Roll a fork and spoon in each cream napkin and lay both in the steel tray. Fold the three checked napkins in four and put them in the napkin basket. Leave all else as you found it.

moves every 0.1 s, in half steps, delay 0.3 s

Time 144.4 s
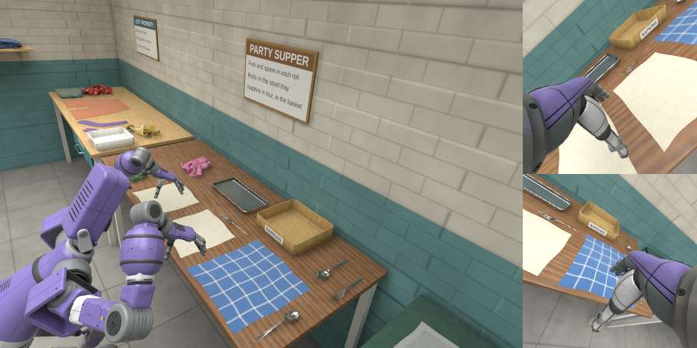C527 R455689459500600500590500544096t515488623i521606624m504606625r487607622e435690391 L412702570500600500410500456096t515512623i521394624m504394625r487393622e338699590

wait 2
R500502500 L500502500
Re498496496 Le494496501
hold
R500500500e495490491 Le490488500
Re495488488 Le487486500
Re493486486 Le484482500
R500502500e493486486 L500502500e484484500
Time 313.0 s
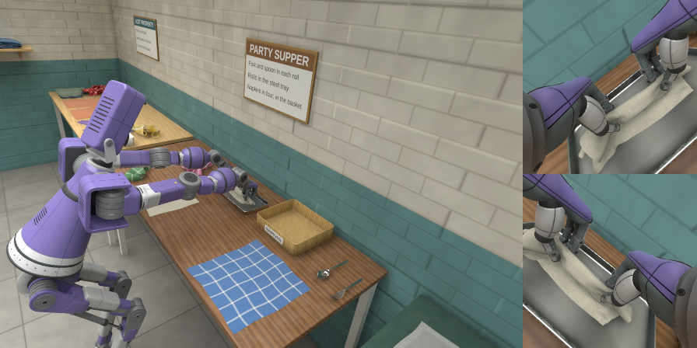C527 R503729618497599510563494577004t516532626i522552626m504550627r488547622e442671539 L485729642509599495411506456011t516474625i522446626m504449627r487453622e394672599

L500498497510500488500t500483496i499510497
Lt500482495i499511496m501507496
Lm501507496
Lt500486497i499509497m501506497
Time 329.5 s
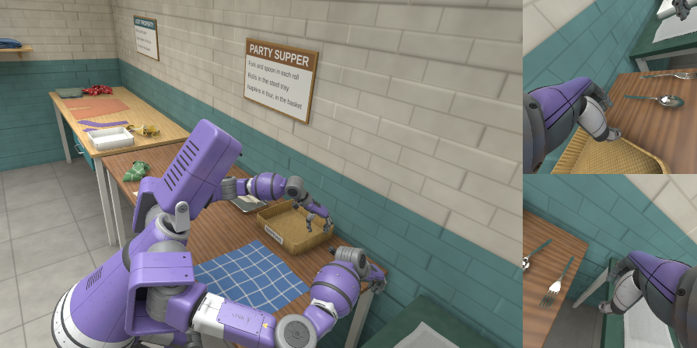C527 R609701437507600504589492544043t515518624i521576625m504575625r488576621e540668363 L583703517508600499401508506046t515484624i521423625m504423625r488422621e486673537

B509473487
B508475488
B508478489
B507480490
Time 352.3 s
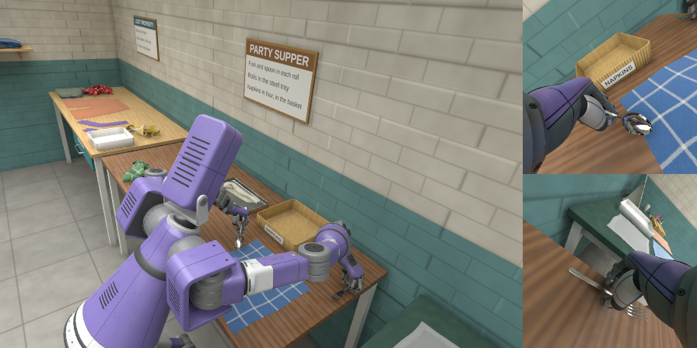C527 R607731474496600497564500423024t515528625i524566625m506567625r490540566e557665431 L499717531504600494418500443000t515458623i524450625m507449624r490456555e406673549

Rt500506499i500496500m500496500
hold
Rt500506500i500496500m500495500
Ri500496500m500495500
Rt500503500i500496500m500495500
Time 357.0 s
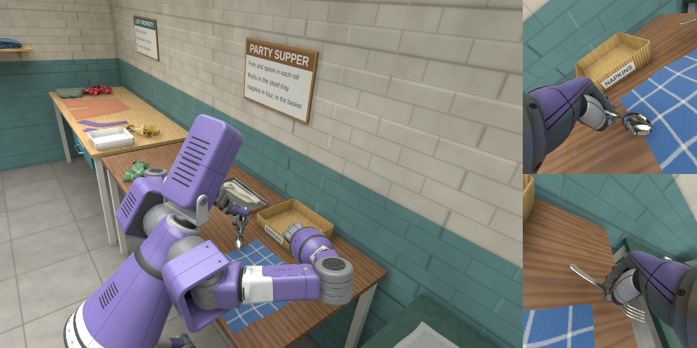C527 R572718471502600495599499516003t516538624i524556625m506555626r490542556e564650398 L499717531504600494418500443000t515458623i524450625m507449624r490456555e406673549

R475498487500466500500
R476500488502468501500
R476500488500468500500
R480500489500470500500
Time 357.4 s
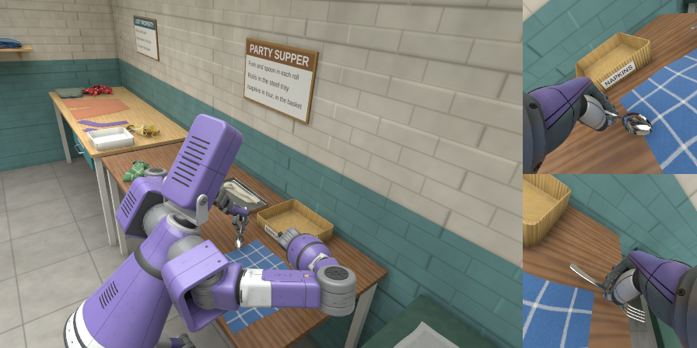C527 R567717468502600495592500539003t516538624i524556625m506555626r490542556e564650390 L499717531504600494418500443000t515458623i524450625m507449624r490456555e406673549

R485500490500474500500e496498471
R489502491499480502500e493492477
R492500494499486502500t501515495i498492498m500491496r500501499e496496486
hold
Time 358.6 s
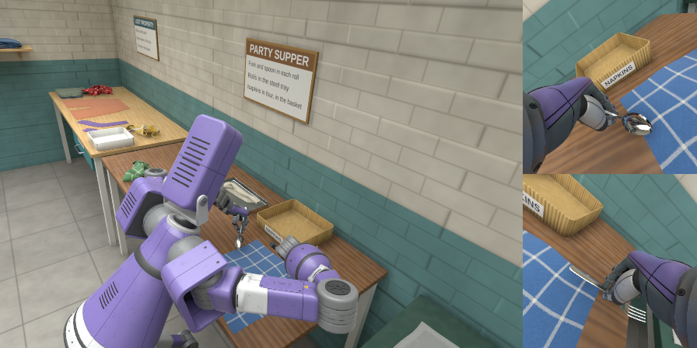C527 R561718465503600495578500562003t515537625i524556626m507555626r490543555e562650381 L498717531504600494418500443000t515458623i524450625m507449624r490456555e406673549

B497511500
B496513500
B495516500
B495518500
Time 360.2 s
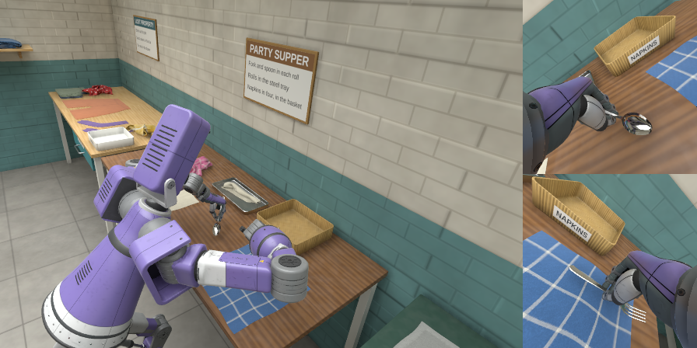C527 R532718486504600496578500563003t515538625i524556626m507555626r490543555e533650402 L469717552504600494418500443000t515458623i524450625m507449624r490456555e376673569

B488537501
R498498499 B488538501
B488539500
B488541500
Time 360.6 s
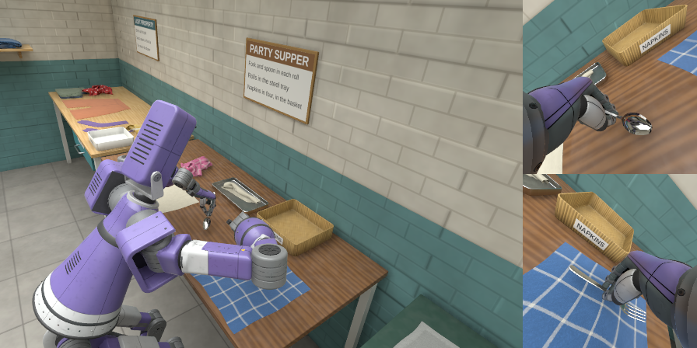C527 R519718496504600496578500563003t515538625i524556626m507555626r490543555e520650412 L456717562504600494418500443000t515458623i524450625m507449624r490456555e363673579

B488541501
B488542501
B488541501
B487542501
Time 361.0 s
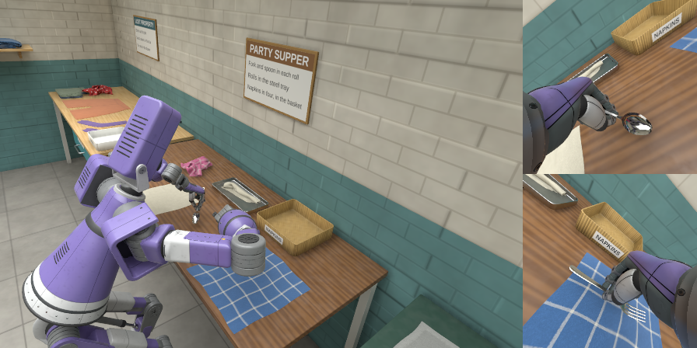C527 R505717506504600496578500563003t515537625i524556626m507555626r490543555e506650422 L441717572504600494418500443000t515458623i524450625m507449624r490456555e348673589

B487542501
B487542500
B487543500
B488542501
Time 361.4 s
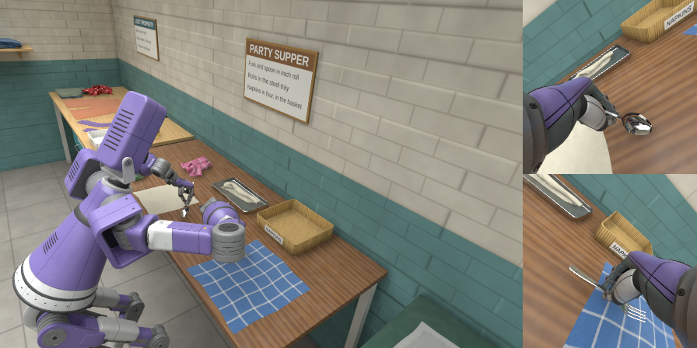C527 R489717517504600496578500563003t515537625i524556626m507555626r490543555e491650433 L426717582504600494418500442000t515458623i524450625m507449624r490456555e333673599

R500500500 B488542501
B488542501
B487541500
B487541501
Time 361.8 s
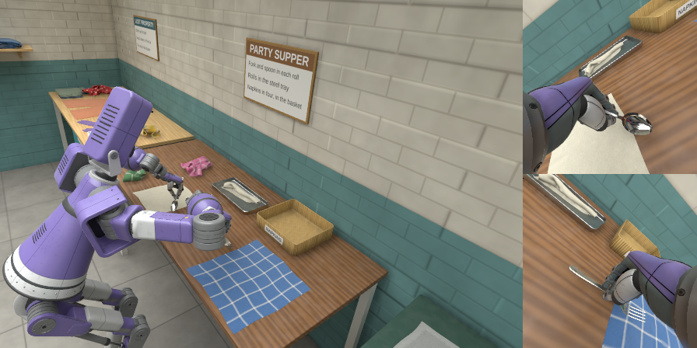C527 R474717528504600496577500563003t515537625i524556626m507555626r490543555e476650444 L411717593504600494418500442000t515458623i524450625m507449624r490456555e318673610

B488540501
B488540501
B488539500
B489538500
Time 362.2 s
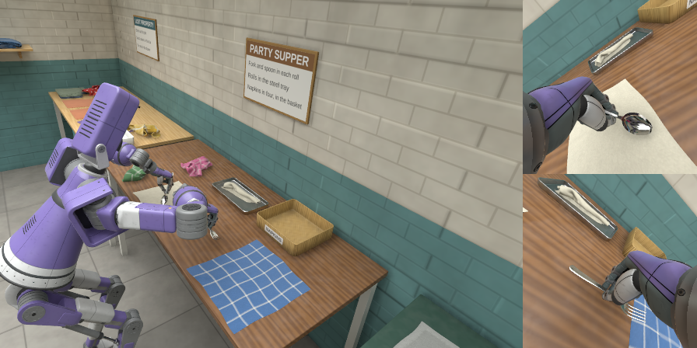C527 R459717538504600496577500563003t515538625i524556626m507555626r490543555e461650454 L396717603504600494418500442000t515458623i524450625m507449624r490456555e303673620

B489537501
B489536501
B489535501
B490533500
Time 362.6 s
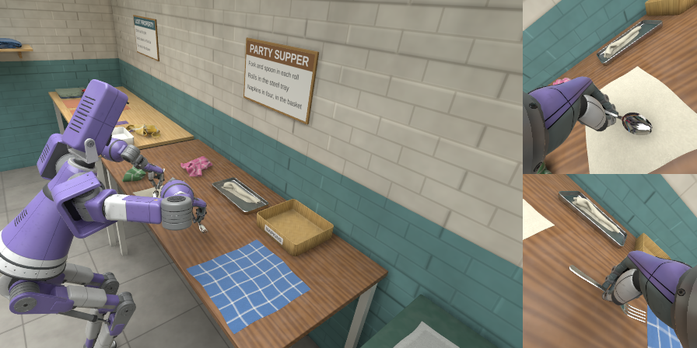C527 R446717548504600496577500563003t515537625i524556626m507555626r490543555e448650464 L382717613504600494418500442000t515458623i524450625m507449624r490456555e289673629

B491531500
B492529500
B492528501
B492527501
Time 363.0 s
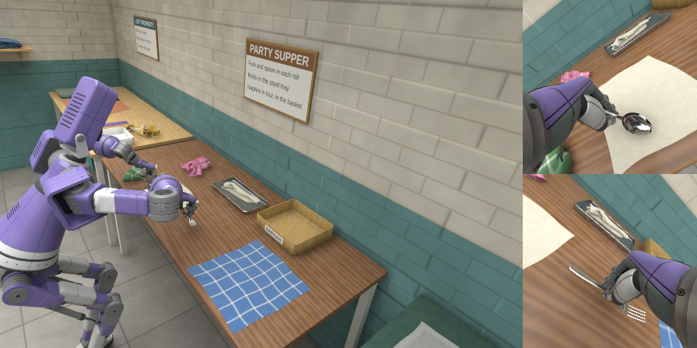C527 R433717556504600496577500564003t515538625i524556626m507555626r490543555e436650472 L370717622504600494419500442000t515458623i524450625m507449624r490456555e277673638

B492525500
B492524500
B493522500
B494520501
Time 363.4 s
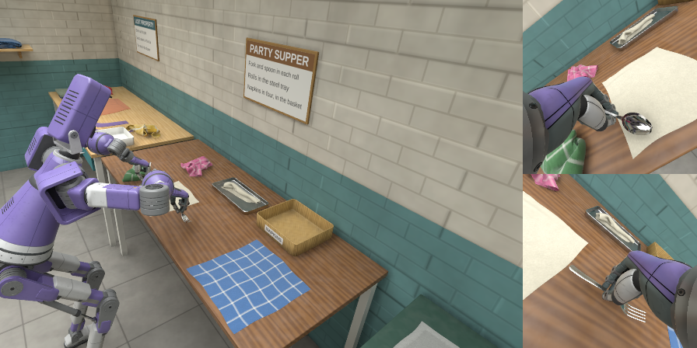C527 R424717563504600496577500564003t515538625i524556626m507555626r490543555e426650479 L360717629504600494419500442000t515458623i524450625m507449624r490456555e267673644

B495517501
B496515500
B496514500
B496512500
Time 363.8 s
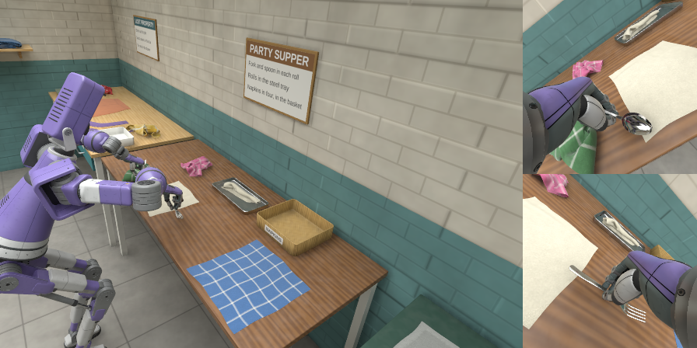C527 R416717568504600496577500564003t515538625i524556626m507555626r490543555e419650484 L352717634504600494419500442000t515458623i524450625m507449624r490456555e259673649

B497510500
B498507500
B499505500
B499503500
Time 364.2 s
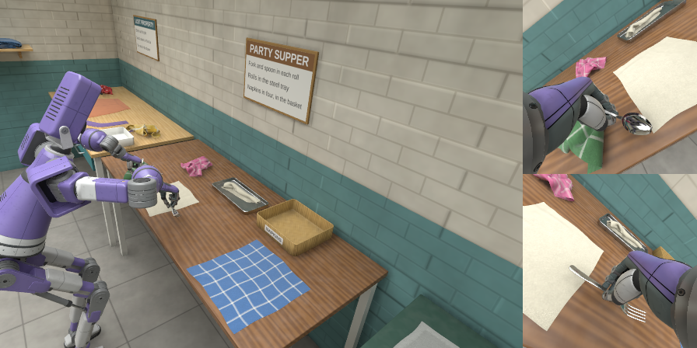C527 R412717571504600496577500564003t515538625i524556626m507555626r490543555e414650487 L348717637504600494419500442000t515458623i524450625m507449624r490456555e255673652

hold
hold
hold
hold
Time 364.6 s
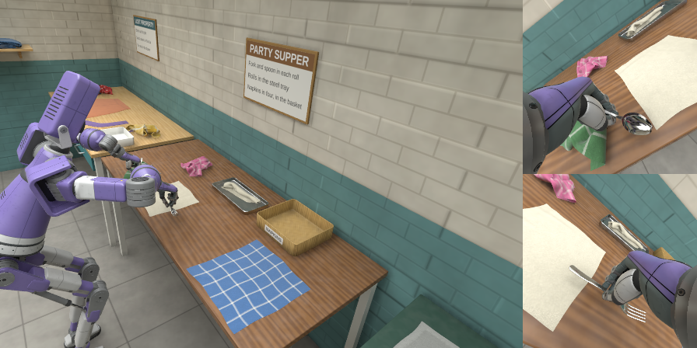C527 R411717572504600496577500564003t515538625i524556626m507555626r490543555e413650488 L347717638504600494419500442000t515458623i524450625m507449624r490456555e254673653

hold
R501500498 L508498496498496499500
R505498497 L519498492496492499500
R509498495 L530498488496486499500
R514498493 L537498486494482498500
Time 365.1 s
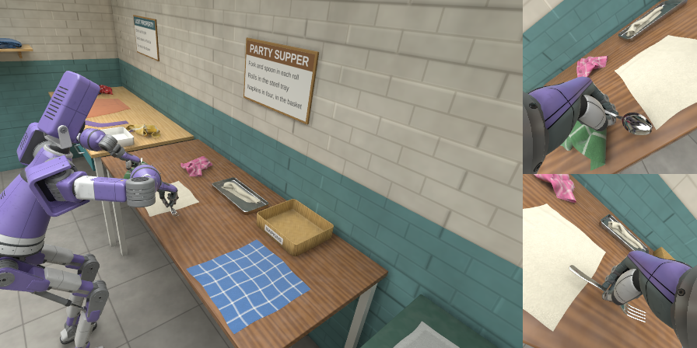C527 R411717572504600496577500564003t515538625i524556626m507555626r490543555e413650488 L347717637504600494419500441000t515458623i524450625m507449624r490456555e254673653

R516498493500502500500 L544496481491480498500
R518498491 L545496480491480498500
R518498491 L546498481493478496500
R519498490 L546500481493478496500
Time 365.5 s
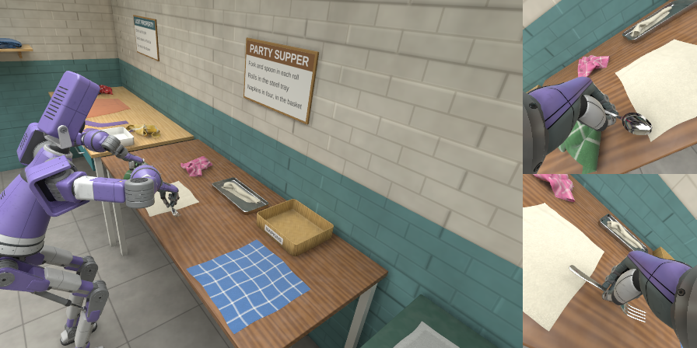C527 R413717571504600496577500564003t515538625i524556626m507555626r490543555e412650486 L354717635506599490426498433000t515458623i524450625m507449624r490456555e265678655

R522498489500502500500 L546500481491478498500
R523498488 L548498480491478498500
R523498488 L548500480491478498500e564512491
R523498488 L546500478493480496500
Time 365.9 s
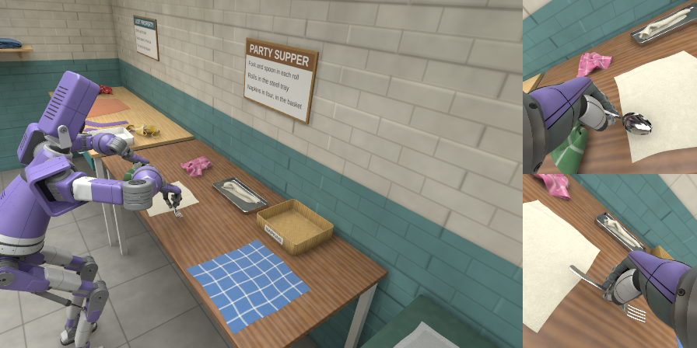C527 R417717569504600496578500563003t515538625i524556626m507555626r490543555e412651482 L363717630510598485437495422000t515458623i524450625m507449624r490456555e279683654

R524498489t502515495i499494497m499491495 L546500481491480495500
R524498489 L546500481490480497500
R526498487500502500500 L546504481488480498500
R527498486 L548508480488480498500
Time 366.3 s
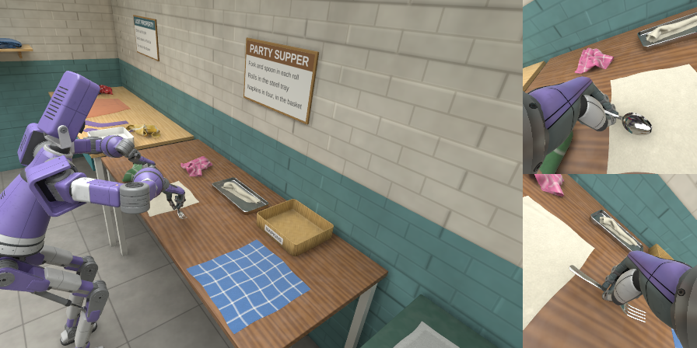C527 R422717566504600496578500563003t515537625i524556625m507555626r490543555e411651479 L374716626514597481450491414000t515458623i524450625m507449624r490456555e292686651

R530498486t500513495m499496498 L545514480488480498500
R533498485i499496499e493496484 L545518480488482498500
R533498485t500509496m500498499e494496485 L546520481488482498500
R533498485e494500485 L546522481488482498500
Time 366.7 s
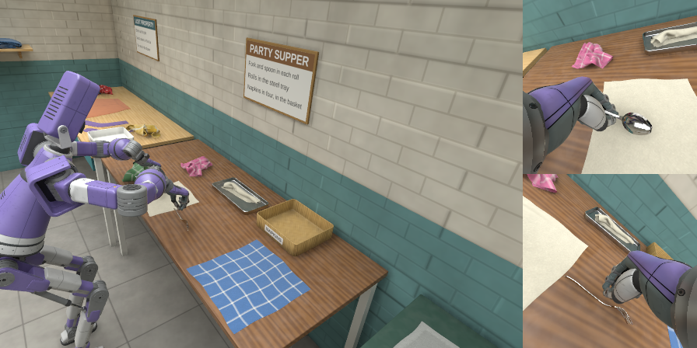C527 R427716564504600496579500562000t517544623i523553624m506550623r490543555e409652476 L384718622519595475463484409000t515458623i524450625m507449624r490456555e303689646

R530500486e495502488 L541522482488484498500
R529500487e496502489 L535520485491486498500
R522498489t500505498i499498499m500499500r500501499e496502492 L527514489494488498500
R515498491t499499500i500501500m500502501r499500500e497498495 L519510492494492498500
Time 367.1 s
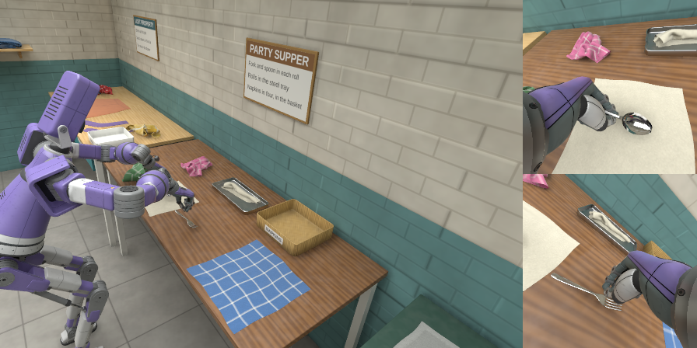C527 R434716561504600496579500562000t516545623i523553624m506550623r490543555e408652473 L394722617523592470475476406000t515458623i524450625m507449624r490456555e312693641

R508500496r500499502e500502497 L509506495
Rr500498504
L500500500
Rt499497501i500500501m500500501r500498509
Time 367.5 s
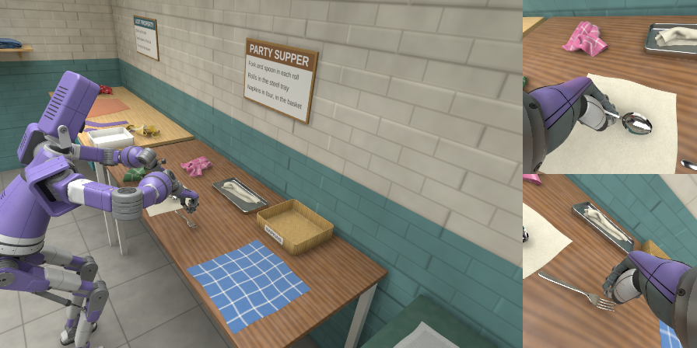C527 R438716559504600496579500562000t516543623i523554624m506551624r490543555e408652472 L399725615526591467481471406000t515458623i524450625m507449624r490456555e315694638

Rt499492501i500504501m500507501r500499506
R495502503500498500500t499487501i500509500m500512501r500499505 L500502500
R491506508t500488501i500511500m500513501r500500502 L500504500
R486512514500496500500m500508500 L500506500499498502500
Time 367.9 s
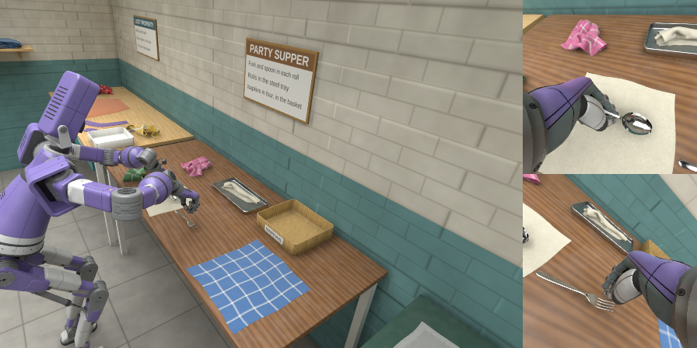C527 R439716559504600496579500562000t515541623i523555625m506552625r490540563e408652472 L399725615526591467481471406000t515458623i524450625m507449624r490456555e315694638

R482514519500496500500t500496500 L500508500
R479516519499494502500 L500510500
R478516521499494502500 L500512500
R479516519500494500500 L500510500
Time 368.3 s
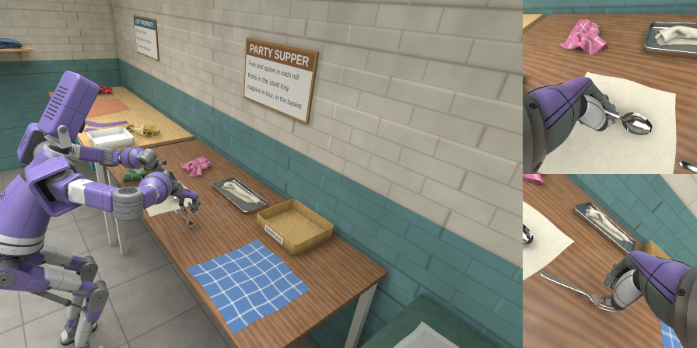C527 R436717561504600496577500564023t515528624i523566625m506566625r490540566e409653474 L399726615526591467482470406000t515458623i524450625m507449624r490456555e315695637

R483514517e507496514 L500508500
R486510514502496501500 L500506500
R490506510 L500506500
hold
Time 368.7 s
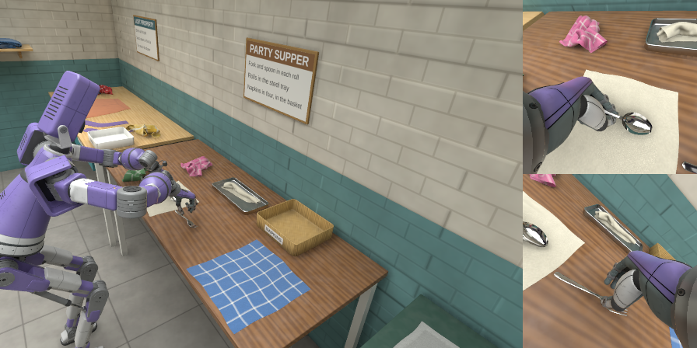C527 R432721565504600496575500567024t515527624i523567625m506566625r490540566e410653478 L399728615526591467482470406000t515458623i524450625m507449624r490456555e315696637

hold
hold
hold
L500502500
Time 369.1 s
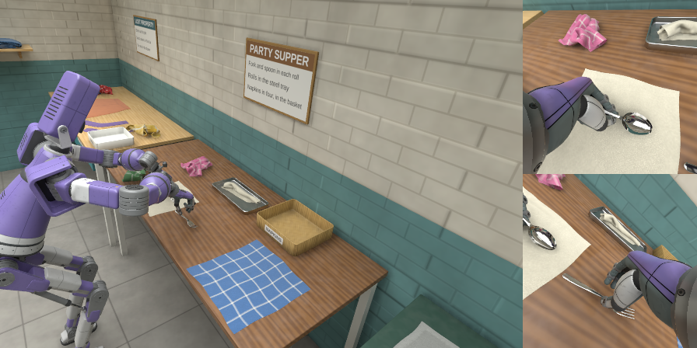C527 R430722566503600496574500568024t515527624i523567625m506566625r490540566e411653479 L399729615526591467482470406000t515458623i524450625m507449624r490456555e315696637

Le502494504
L502504501
L502504501
hold
L500502500
L500502500
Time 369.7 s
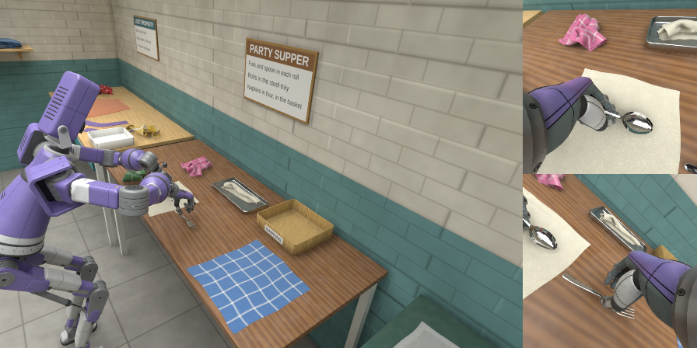C527 R430722566503600496574500568024t515527624i523567625m506566625r490540566e411653478 L399730615526591467482470406000t515458623i524450625m507449624r490456555e315695637

hold
hold
hold
L500500500504502501500t501497499i499502499m500501499
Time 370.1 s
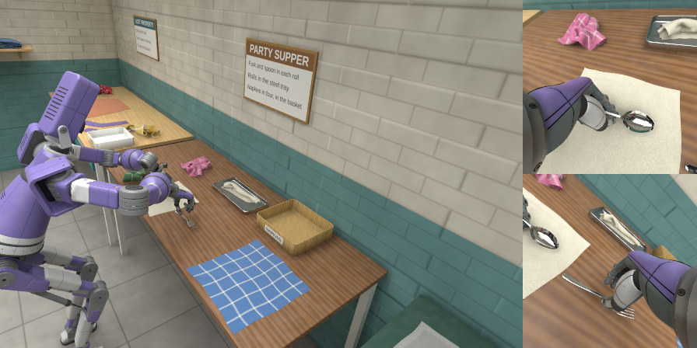C527 R430722566503600496574500568024t515527624i523567625m506566625r490540566e411653478 L399730615526591467482470406000t515458623i524450625m507449624r490456555e315696637

L501498498507506501500t500499500i500501500m500501500
L501498498509508502500t500501500i500499500m500499500
L501498498510510503500t500502500i500499500m500498500
L503498500510512503500t500503500i500496500m500496500
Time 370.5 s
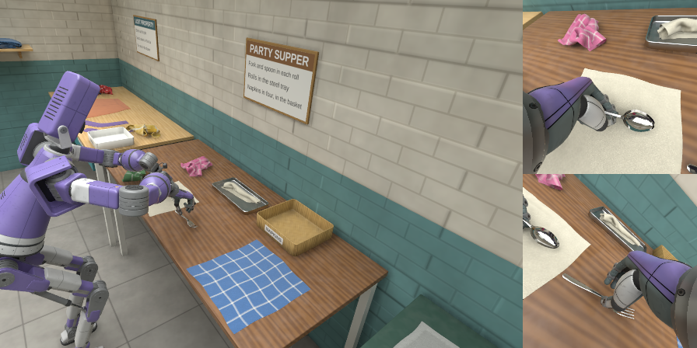C527 R430722566503600496574500568024t515527624i523567625m506566625r490540566e411653478 L399730615525591468481473406000t515458623i524450626m507449624r490456555e315695637

L503498500512514504500t500510501i500488500m500490501r500502504
L501500498512514504500t500516501i500485500m500485501r500503506
L501498498512512504500t500519501i500485500m500482501r500502507
L501498498513512503500t500516501i500484500m500485501r500501506
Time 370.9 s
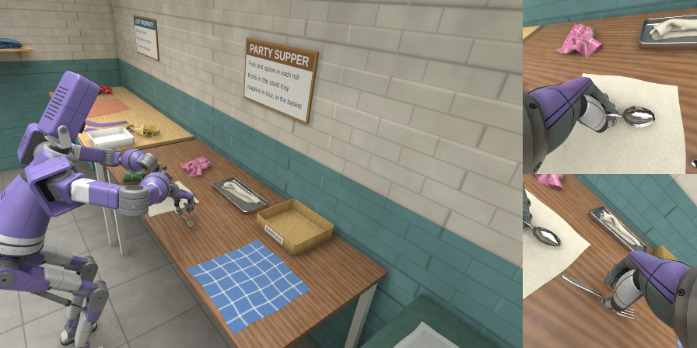C527 R430722566503600496574500568024t515527624i523567625m506566625r490540566e411653478 L399730615520594474473479406004t515463623i524445626m507444624r490457556e316694637

L501498498513514503500t500509500
L501500498512514504500m500496500r500500503
L503500500512512504500m500498500
L503498500512512504500
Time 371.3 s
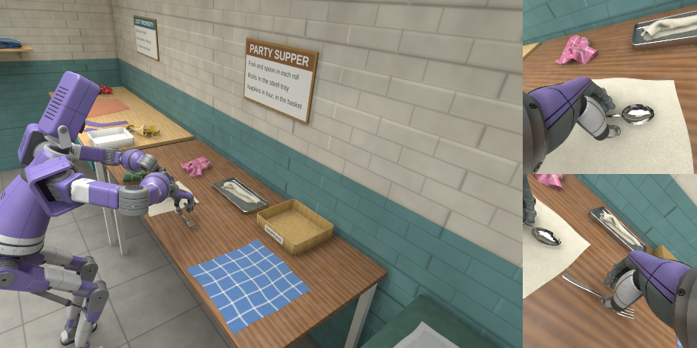C527 R430722566503600496574500568024t515527624i523567625m506566625r490540566e411653478 L400730615516597481465487407043t515483625i524425626m507425625r490460565e318692637

L500498500510510503500
L498500499507508504500
L500500500504506501500
hold
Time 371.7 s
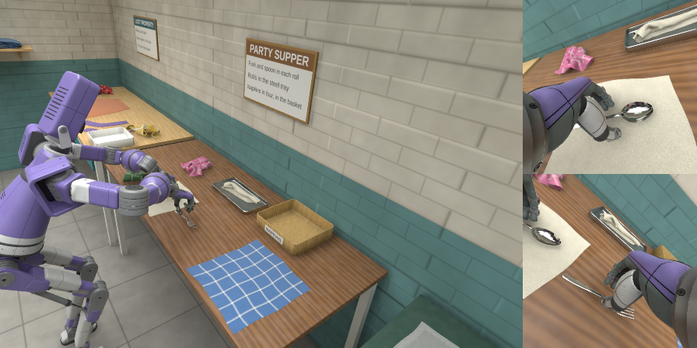C527 R430722566503600496574500568024t515527624i523567625m506566625r490540566e411653478 L400730615511599488457494410046t515484624i524423625m507423625r490459566e319690637

hold
hold
R500502500 L500500500502504501500t500494500i500506500m500506500
R502506501 L500500500503508503500t500488500i500511500m500512500
R502508501 L500500500505510504500t500488500i500512500m500512500
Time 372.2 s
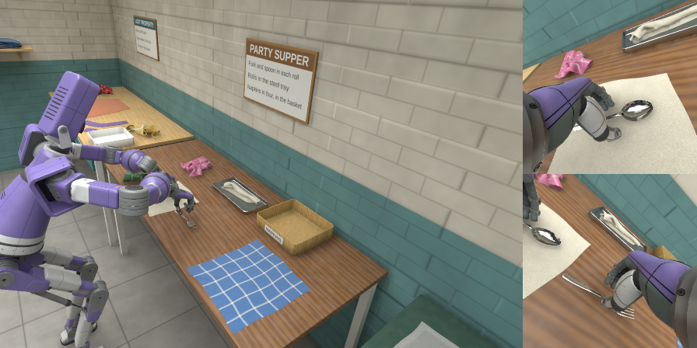C527 R430722566503600496574500568024t515527624i523567625m506566625r490540566e411653478 L400730615511599489455495411046t515484624i524423625m507423625r490459566e319690637

R499510502 L499500502505512504500t500490500i500513500m500513500
R499510502 L499500502505516504500t500491500i500506500m500506500e495486509
R499512502 L499500502505518504500t500497500i500506499m500505499
R500512500 L499500502506518505500t500497500i500503500
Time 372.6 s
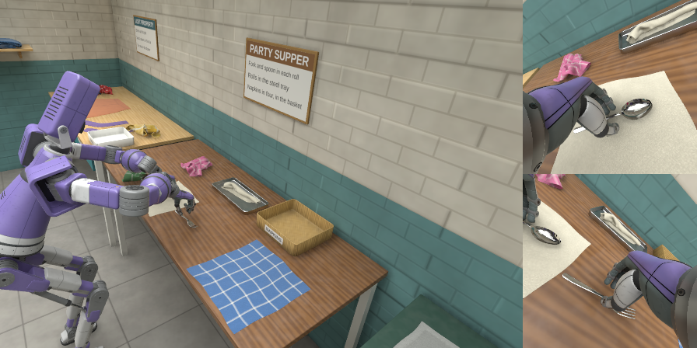C527 R430723567503600496574500568024t515527624i523567625m506566625r490540566e411654479 L400730615507599492449497414019t515471624i524437626m507437626r490459566e319689638

R500514500 L500502500506520505500
R500512500 L500500500507518504500t501494498i499503499m499504499r500500498
R500512500498500499500 L499500502506518502500t500499500i500501500m499500500r501500500
R500512500 L497500503506518505500t500497499i499502499m500501500r500500499
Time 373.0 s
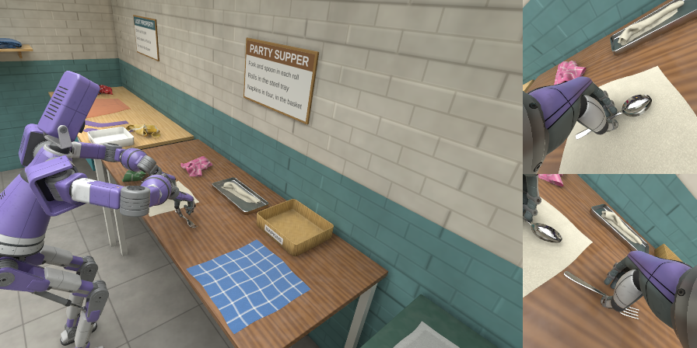C527 R430726567503600496574500568024t515527624i523567625m506566625r490540566e411654480 L399730616503600495438498422009t515466624i524442626m507442625r490459566e318687640

R500512503 L499500502506518505500t501493498i499504499m500502499r500500497
R500512503 L499500502506518505500t501492498m500503499
R502512501 L499500502505518504500i500504499r500500497
R500510500 L499500502505516504500t500495499m500503499r500500497
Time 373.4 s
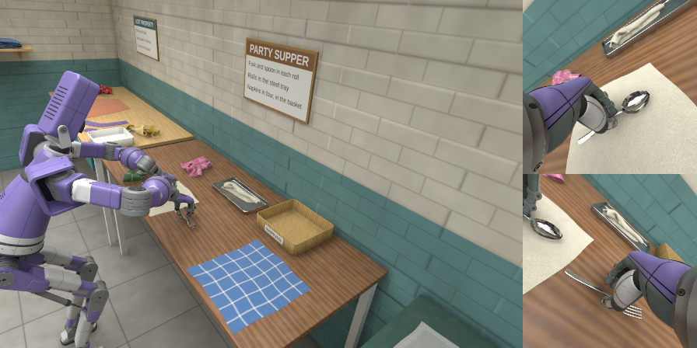C527 R430728567504600495574501568024t515527624i523567625m506566625r490540566e411655481 L399730616500600500428500430004t515463623i523444625m506443625r490459564e317686641

R500510500 L500500500505514504500t500497499
R500506500 L500502500503510503500t500498500i499502500m500501500r500499497
R500504500 L499502502502508501500t500499500
L499502502502504501500t499500500i500501500m500499501r500499500
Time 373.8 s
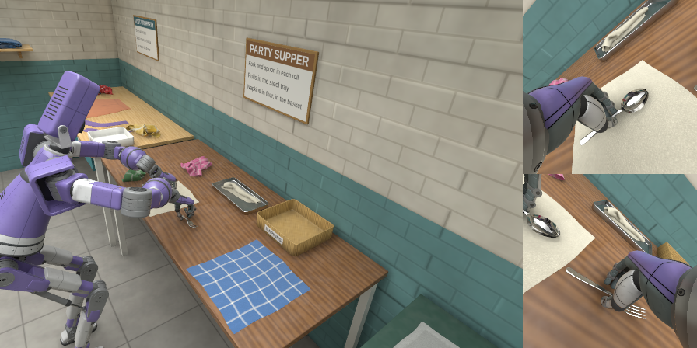C527 R430731567504600495574500567024t515527624i523567625m506566625r490540566e412656481 L399730616497600504421500439002t515462624i524445625m506444624r490459560e317685642

Lr500500502
R500502500i501500500 Lm500501500r500501503
Lr500501503
Lr500501503
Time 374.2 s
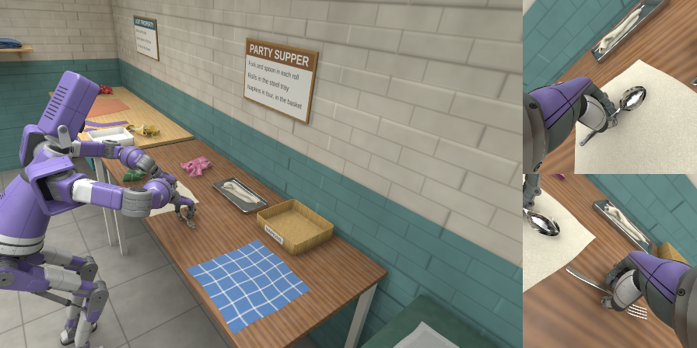C527 R430731567504600495574500567024t515527624i523566625m506566625r490540566e412657481 L398730617497600505418500442003t515463624i524445625m506443625r490458559e316684642

Lt501500500
Rt500502500i500498500m500498500 Lm500499500
Rt500504500i500496500m500496500 Lt500499500m500499500r500500499
Rt500504500i500495500m500496500 Lt499500500i500499500
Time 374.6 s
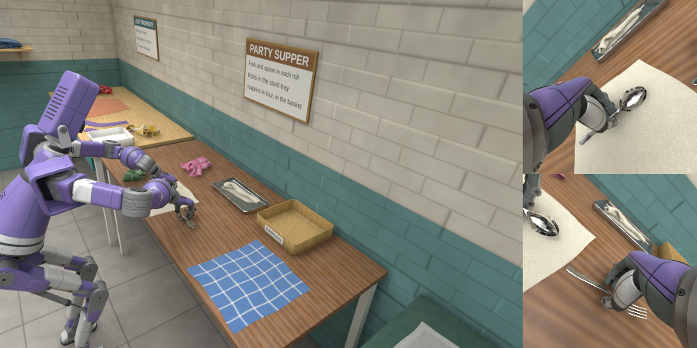C527 R430731567504600496574500567024t515527624i524566625m506566625r490540566e412657481 L398730617497600505419500442003t515463624i524446625m506444625r490460563e316684642

Rt500504500i500495500m500496500 Lt499501500i500498500m500499500
Rt500503500i500495500m500496500 Lt500503500i500498500m500498500
Rt500504500i500495500m500496500 Lt500503500i500497500m500497500
Rt500504500i500494500m500495500 Lt500506500i500493500m500494500
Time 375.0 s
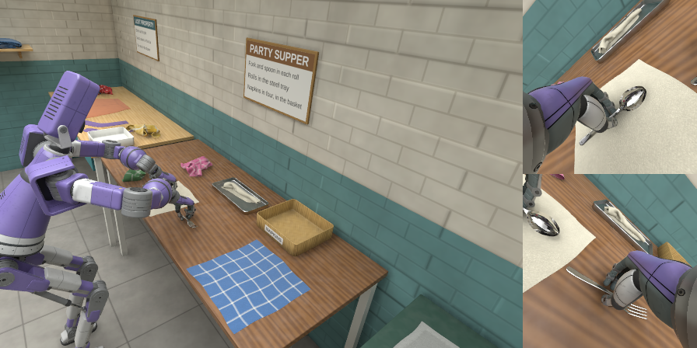C527 R430731567504600496574500567016t515532624i524562625m506562625r490540566e412657481 L398730617497600505419500442005t515464624i524444625m506443625r490460562e316684642

Rt500504500i499494500m500495500 Lt500511500i500488500m500489500r500500502
Rt500504500i499493499m500495500 Li500489500m500490500r500500503
R500502500500500500500t500499500m501500500
Rt501506498i499497499m500498499r500500499 Lr500500502
